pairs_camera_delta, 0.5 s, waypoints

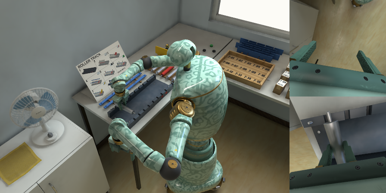R -147 69 1568, 6 73 68, 59 -57 56, 29. L -113 292 1202, 4 72 69, 87 31 -38, 110. Base. Camera 1998, -5 -73 -69

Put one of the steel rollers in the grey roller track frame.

R: position x=-4 y=+13 z=-14 rotation rx=+0.1 ry=+1.9 rz=+1.8 grip=-29 | L: position x=+1 y=-1 z=+0 | base forward=+0 left=+0 turn_left=+0.0
